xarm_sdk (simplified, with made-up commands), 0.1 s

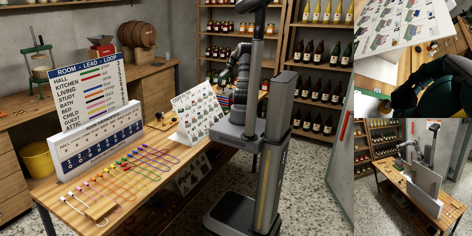R 314 -249 201, -1 0 -100, 45 89 0, 29, tips 13 16 104, 20 58 105, 5 58 105. Base. Camera -506 1358 823, 55 -71 -44, -80 -60 -4
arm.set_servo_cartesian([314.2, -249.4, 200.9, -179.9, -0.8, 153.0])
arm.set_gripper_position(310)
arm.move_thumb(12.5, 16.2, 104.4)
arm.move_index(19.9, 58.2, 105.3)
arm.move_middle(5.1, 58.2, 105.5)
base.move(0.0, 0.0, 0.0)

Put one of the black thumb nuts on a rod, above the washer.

arm.set_servo_cartesian([314.4, -248.8, 193.8, -179.9, -0.7, 153.0])
arm.set_gripper_position(154)
arm.move_thumb(14.6, 33.6, 100.7)
arm.move_index(18.5, 48.6, 102.6)
arm.move_middle(4.6, 50.5, 102.3)
